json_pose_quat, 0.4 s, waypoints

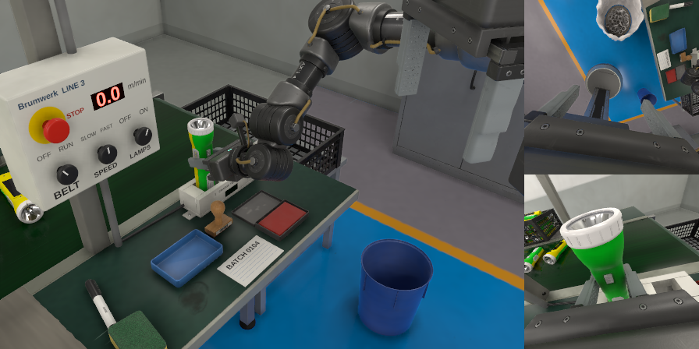R 547 -607 123, 56 -75 -35, -80 -59 0, 41. L 386 -26 528, 0 0 -100, 0 -100 0, 110. Camera 626 302 731, -19 -79 -59, -97 23 0
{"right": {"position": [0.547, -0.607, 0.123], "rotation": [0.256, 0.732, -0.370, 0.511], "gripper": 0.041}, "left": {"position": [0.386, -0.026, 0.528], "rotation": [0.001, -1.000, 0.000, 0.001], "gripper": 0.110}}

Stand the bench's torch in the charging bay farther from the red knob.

{"right": {"position": [0.547, -0.607, 0.122], "rotation": [0.257, 0.733, -0.370, 0.510], "gripper": 0.060}}
